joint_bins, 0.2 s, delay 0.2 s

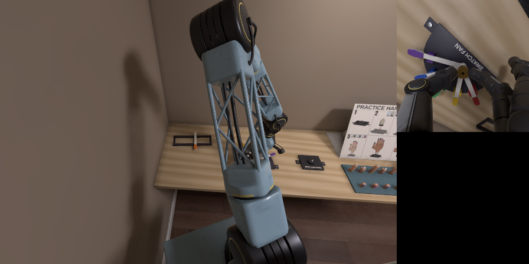R joints -2 42 -47 129 60 35 162, 452 -297 64, 0 0 -100, -30 95 0, 20, tips 0 -23 175, 30 95 176, 0 21 179, -30 94 176. Torso joints 478. Camera 16 178 868, 64 -22 -74, -32 -95 0

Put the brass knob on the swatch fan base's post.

129 127 130 127 124 128 119 39 128 127 128 128 128 128 128 130 128 128 128 128 128
